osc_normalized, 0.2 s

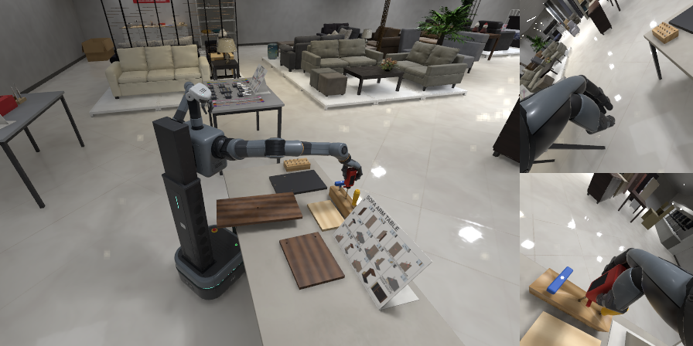R 482 -732 950, 0 -1 -100, 80 -61 1, 35, tips 16 23 123, 26 74 124, 6 75 125, -15 69 122. L 463 405 1070, -1 0 -100, -90 43 1, 11, tips 17 -33 124, 25 -60 125, 6 -61 125, -14 -60 121. Base. Camera -775 -1128 1799, 64 53 -56, 63 -77 -1

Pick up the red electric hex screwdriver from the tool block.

[0.001, 0.000, 0.157, 0.000, 0.000, 0.000, 0.57, 0.000, 0.000, 0.000, 0.000, 0.000, 0.000, 0.000, 0.000, 0.000, 0.000, 0.000, 0.000, 0.000, 0.000, 0.000, 0.000, 0.000, 0.000, 0.77, 0.000, 0.000, 0.000, 0.000, 0.000, 0.000, 0.000, 0.000, 0.000, 0.000, 0.000, 0.000, 0.000, 0.000, 0.000]
